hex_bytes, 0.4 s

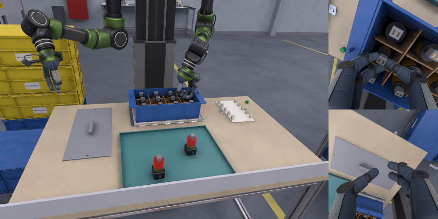R -407 369 739, 0 100 0, -68 0 73, 18, tips 0 -18 146, 12 17 147, -12 17 147. L 135 466 915, 12 99 6, -83 14 -54, 3, tips 0 12 144, 12 -16 146, -12 -1 144. Base. Camera 561, 3 52 86, 100 -5 0

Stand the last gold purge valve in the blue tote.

800800800800800800DBF800800800800800800800800800800800800800800800E9C80088A82780077E8218007C080B800800800
